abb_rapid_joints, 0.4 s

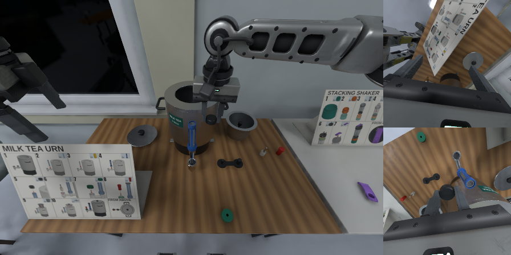R joints 104 24 -95 97 -76 90 -100, 425 -59 323, -1 -1 -100, 13 99 -1, 34. L joints 141 74 -120 117 -69 102 -28, 344 331 390, 0 0 -100, 94 35 0, 110. Torso joints 468. Base. Head 0 45. Camera 121 0 583, 71 1 -71, 1 -100 0
T_ROB_R: MoveAbsJ [104.4,24.2,-94.7,97.2,-76.4,90.2,-100.2], vmax, fine, tool0;
T_ROB_R: g_MoveTo 33.7;
T_ROB_L: MoveAbsJ [141.3,73.7,-120.0,116.6,-69.2,101.6,-28.4], vmax, fine, tool0;
T_ROB_L: g_MoveTo 110.0;
Set_torso [468.0];
Set_base [0.0,0.0,0.0];
Set_head [0.4,45.0];

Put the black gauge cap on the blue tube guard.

T_ROB_R: MoveAbsJ [101.5,13.4,-93.2,87.5,-78.7,90.2,-121.3], vmax, fine, tool0;
T_ROB_R: g_MoveTo 20.2;
T_ROB_L: MoveAbsJ [141.3,73.7,-120.0,116.6,-69.1,101.5,-28.4], vmax, fine, tool0;
Set_head [0.3,44.9];
